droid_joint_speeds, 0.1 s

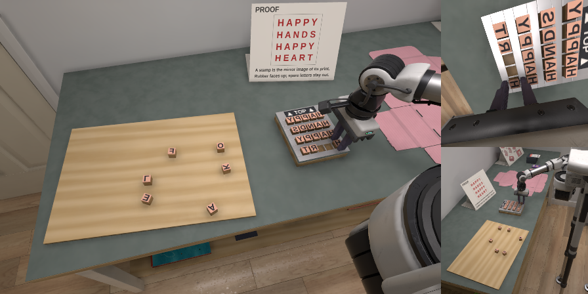R joints 94 98 -102 127 -90 76 -57, 558 -201 51, -1 0 -100, 100 -1 -1, 26. Torso joints 660. Base. Camera 244 208 612, 55 -13 -83, -24 -97 0

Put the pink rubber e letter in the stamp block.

[-0.19, 0.10, 0.18, 0.24, 0.14, 0.07, 0.51, 0.72, 0.000, 0.000, 0.000, 0.00]
